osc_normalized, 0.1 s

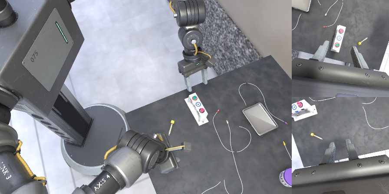R 575 -179 185, 33 23 -92, 57 -82 0, 30. L 610 112 185, 29 -34 -89, -75 -66 0, 60. Camera 569 -351 969, -16 42 -90, 97 25 -6

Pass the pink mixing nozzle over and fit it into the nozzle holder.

done
